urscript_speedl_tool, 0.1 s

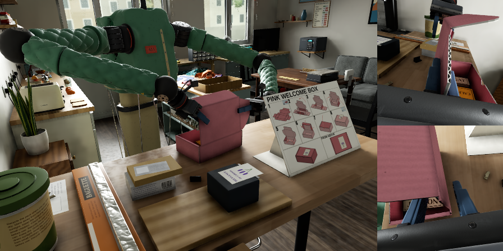R 33 348 970, 59 71 39, 60 -6 -80, 42. L 197 355 1086, -80 0 -60, -60 7 80, 2. Base. Camera 526, -2 36 93, 100 5 0

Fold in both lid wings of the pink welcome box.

speedl(in_tool([0.006, 0.004, 0.011, 0.00, 0.00, 0.00]), a=5) # right
rq_move(211) # right
speedl(in_tool([0.002, 0.001, 0.006, 0.00, 0.00, 0.00]), a=5) # left
rq_move(255) # left
set_base([0.000, 0.000, 0.00])
